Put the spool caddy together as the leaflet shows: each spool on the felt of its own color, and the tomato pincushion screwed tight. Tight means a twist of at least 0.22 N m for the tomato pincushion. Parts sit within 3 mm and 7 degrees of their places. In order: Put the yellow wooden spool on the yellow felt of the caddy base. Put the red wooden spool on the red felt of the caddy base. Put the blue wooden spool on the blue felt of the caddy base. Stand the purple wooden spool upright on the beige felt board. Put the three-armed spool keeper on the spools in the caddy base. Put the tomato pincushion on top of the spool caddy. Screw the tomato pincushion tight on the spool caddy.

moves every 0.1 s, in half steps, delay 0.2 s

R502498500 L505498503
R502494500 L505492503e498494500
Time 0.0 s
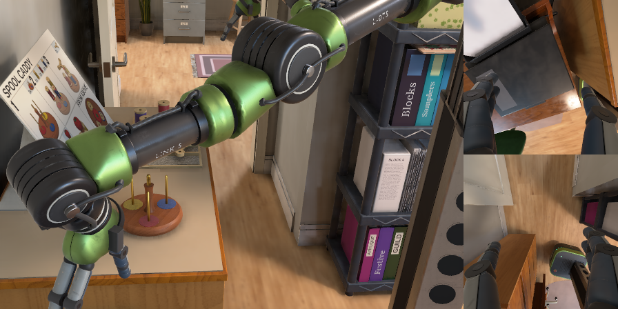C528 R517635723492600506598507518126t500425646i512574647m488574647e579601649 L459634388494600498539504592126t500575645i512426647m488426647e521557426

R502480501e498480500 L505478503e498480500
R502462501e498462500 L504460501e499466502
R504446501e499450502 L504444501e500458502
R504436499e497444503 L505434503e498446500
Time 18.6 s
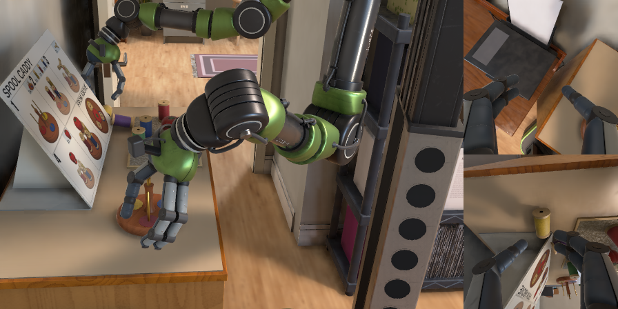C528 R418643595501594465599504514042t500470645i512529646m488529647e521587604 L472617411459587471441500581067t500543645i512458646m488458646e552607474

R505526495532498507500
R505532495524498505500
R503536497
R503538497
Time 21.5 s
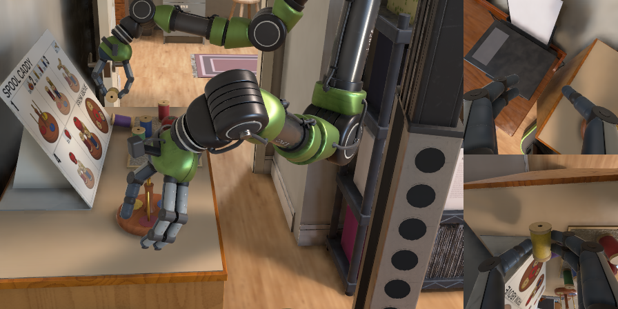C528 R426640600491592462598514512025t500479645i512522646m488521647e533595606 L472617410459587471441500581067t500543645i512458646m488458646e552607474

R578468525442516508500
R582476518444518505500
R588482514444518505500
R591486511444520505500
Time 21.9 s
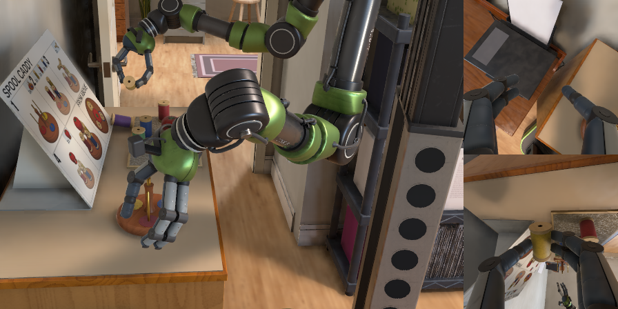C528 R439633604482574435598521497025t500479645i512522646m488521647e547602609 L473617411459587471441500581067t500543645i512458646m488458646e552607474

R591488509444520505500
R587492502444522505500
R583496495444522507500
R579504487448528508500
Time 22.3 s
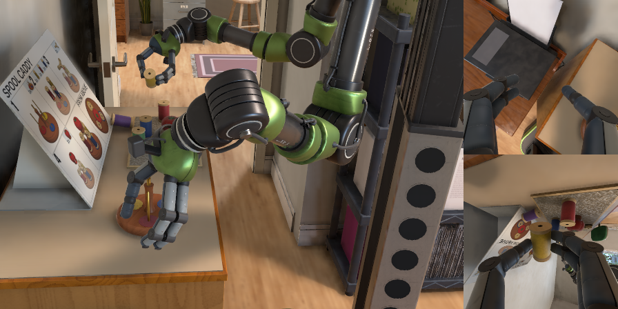C528 R454631605471549417596520478025t500479645i512522646m488521647e563606606 L473617411459587471441500581067t500543645i512458646m488458646e552607474

R575508480451532510500
R572514473453536509500
R568516467455536509500
R560520467454538507500
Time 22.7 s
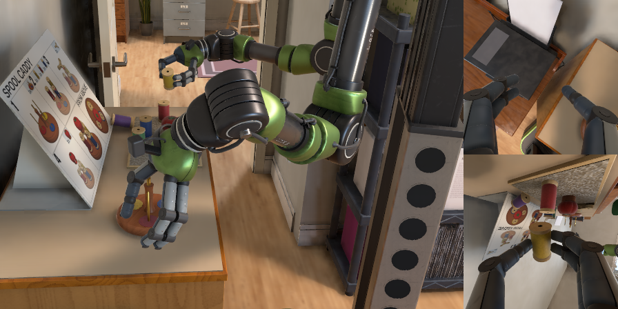C528 R465631602456524413590516459025t500479645i512522646m488521647e575608600 L472617411459587471441500581067t500543645i512458646m488458646e552607474

R552526469454536507500
R545548473463530507500
R536566477470522505500
R523568484481512505500
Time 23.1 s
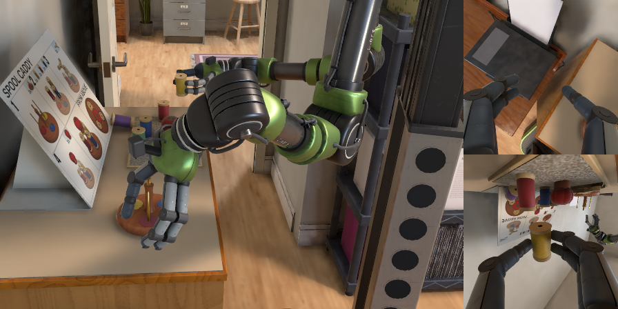C528 R475635596436498423577505436025t500479645i512522646m488521647e594607589 L473617410459587471441500581067t500543645i512458646m488458646e552607474

R512558491488506503500
R505538497
R502524500
R502512500
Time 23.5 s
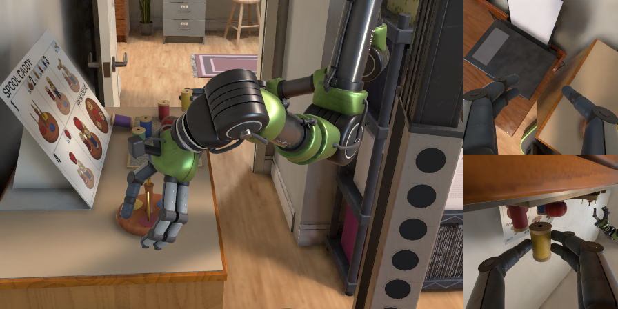C528 R477645594432490427573500432025t500479645i512522646m488521647e594607589 L472617411459587471441500581067t500543645i512458646m488458646e552607474

hold
hold
hold
R504502501500504500500
R504508501500508502500t500513496
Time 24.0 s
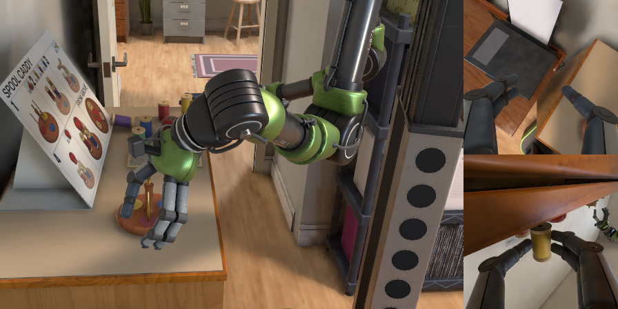C528 R477647594432489427573500432025t500479645i512522646m488521647e594607590 L472617410459587471441500581067t500543645i512458646m488458646e552607474

R506512499503510503500
R506514499503510503500
R506516501502508501500
R504516501
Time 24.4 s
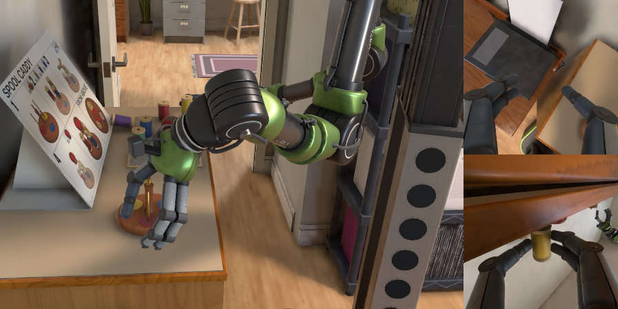C528 R478648594429489430570502429025t500479645i512522646m488521647e595607590 L472617410459587471441500581067t500543645i512458646m488458646e552607474

R502512501
R502508501
R502504501
hold
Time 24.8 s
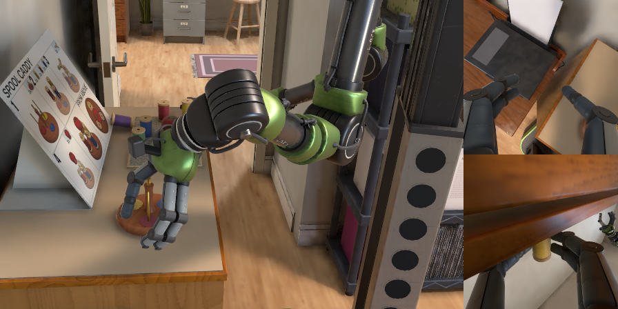C528 R478651594427490432568502427025t500479645i512522646m488521647e594607590 L472617410459587471441500581067t500543645i512458646m488458646e552607474

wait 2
Rt500507498i500494498m500493498
Rt500499500i500499500m500499500
Rt500499500i500502500m500502500
Rt500498500i500503500m500503500
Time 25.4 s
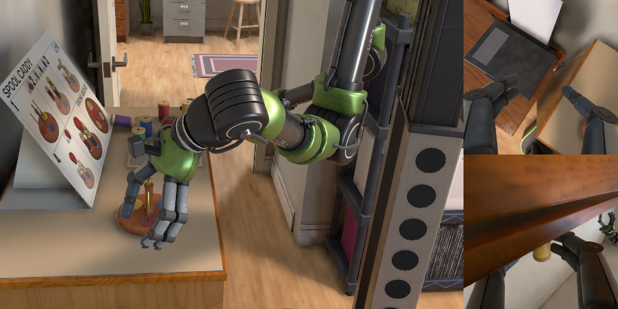C528 R478652594427490432568502427026t500479645i512522646m488521647e594607590 L472617410459587471441500581067t500543645i512458646m488458646e552607474

Rt500497500i500504500m500504500
R502498501t500494500i500505500m500506500
R506488507503492495500
R509476512508482490500t500496500
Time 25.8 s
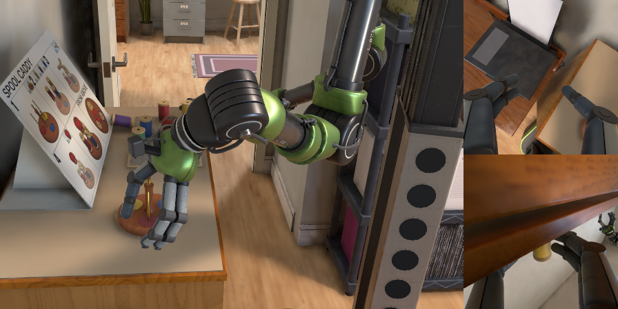C528 R478652594427490432568502427033t500475645i512526646m488525647e594607590 L472617410459587471441500581067t500543645i512458646m488458646e552607474

R507464519519468483500
R505460521526456479500
R497462521534444478500
R492466518540434476500
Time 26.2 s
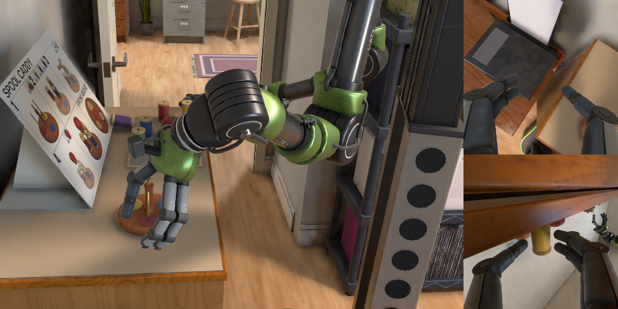C528 R479647595436498423577503436042t500470645i512529646m488529647e592607589 L472617410459587471441500581067t500543645i512458646m488458646e552607474

R487470515544428477500
R486472510547428481500
R486472503553430488500
R489472496559432496500
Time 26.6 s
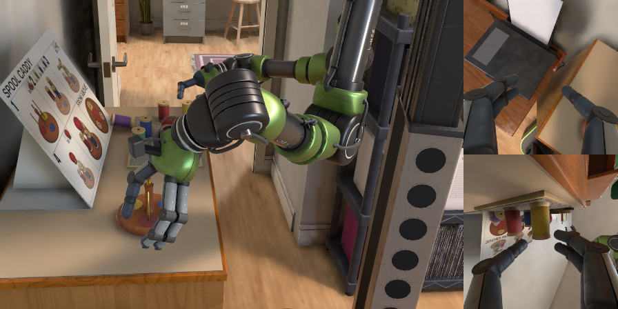C528 R478642598470524408595503470042t500470645i512529646m488529647e578608598 L472617410459587471441500581067t500543645i512458646m488458646e552607474

R489474490563434504500
R490476486562436508500
R492480483560438512500
R496484484560442519500
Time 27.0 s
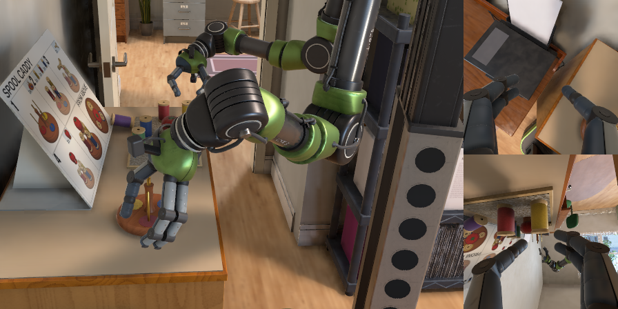C528 R476639597507556417599503510042t500470645i512529646m488529647e565607604 L472617411459587471441500581067t500543645i512458646m488458646e552607474

R501488485556444530500
R505490486551448543500
R507492488545450553500
R509492488544450557500
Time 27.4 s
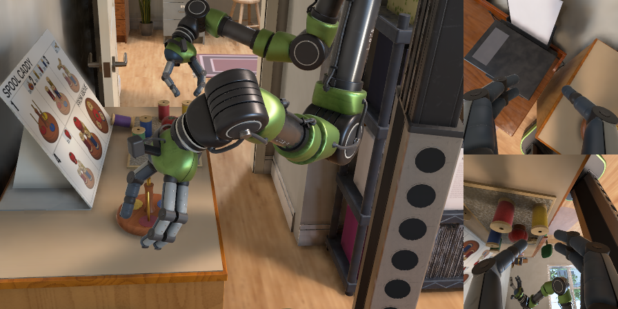C528 R476637595522580443591505541042t500470645i512529646m488529647e560606604 L472617411459587471441500581067t500543645i512458646m488458646e552607474

R509494488543450560500
R509496488542450558500
R510498489542452556500
R508498492539454552500
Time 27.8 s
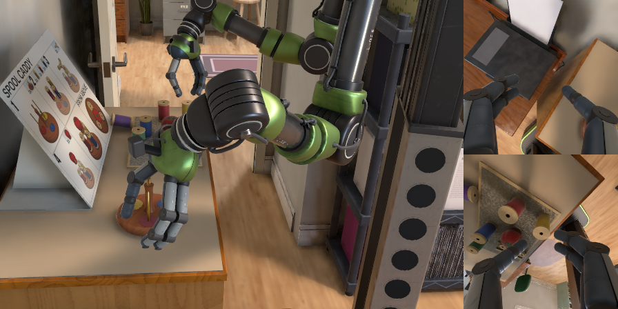C528 R476636593502597476567516572042t500470645i512529646m488529647e570608599 L473617410459587471441500581067t500543645i512458646m488458646e552607474

R509498494533462544500
R507498496524470533500
R505504497515482521500
R504508499
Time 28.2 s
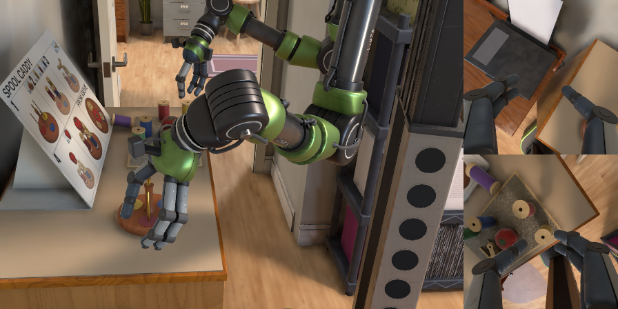C528 R477636592479598494544515589042t500470645i512529646m488529647e578608597 L472617410459587471441500581067t500543645i512458646m488458646e552607474

R502508501
hold
R502502501
hold
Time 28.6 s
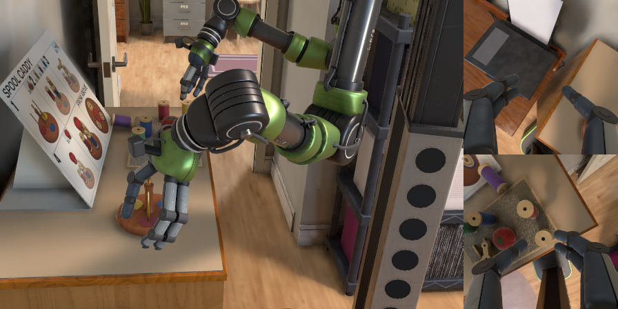C528 R477637592471596499535512593042t500470645i512529646m488529647e582608596 L472617410459587471441500581067t500543645i512458646m488458646e552607474

hold
R502510501
R502522501
R502540501
R502550501
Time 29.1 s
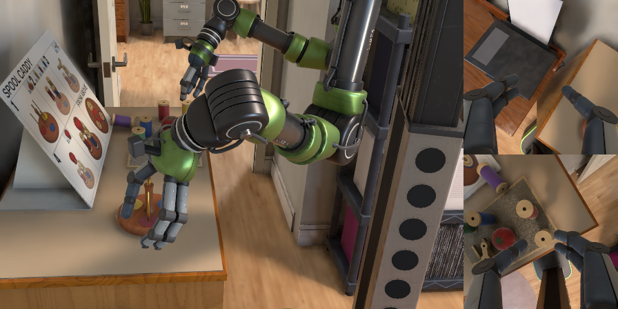C528 R477638592471596499535512593042t500470645i512529646m488529647e582608596 L472617410459587471441500581067t500543645i512458646m488458646e552607474

R502548501
R502538501
R502526501
R502516501
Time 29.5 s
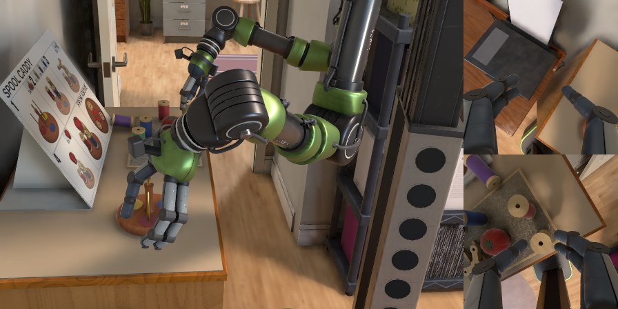C528 R477646592471596499535512593042t500470645i512529646m488529647e584608596 L472617410459587471441500581067t500543645i512458646m488458646e552607474

hold
hold
hold
Rt500504500i500496500m500495500
